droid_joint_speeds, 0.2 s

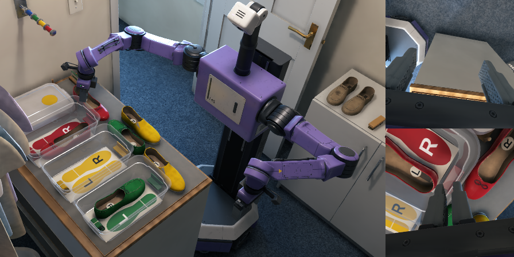R joints 90 71 105 93 -52 -127 -66, 523 -434 973, 10 -10 -99, -74 -67 0, 13. L joints 155 80 38 115 -36 -120 -18, 418 379 980, 0 0 -100, 100 0 0, 94. Torso joints 673. Base. Camera 1214 729 2204, -54 -43 -72, -71 70 11

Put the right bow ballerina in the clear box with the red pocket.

[0.04, 0.40, -0.11, 0.31, -0.09, 0.07, 0.55, 0.86, 0.00, 0.00, 0.00, 0.00, 0.00, 0.00, 0.00, 0.00, 0.000, 0.000, 0.000, 0.00]
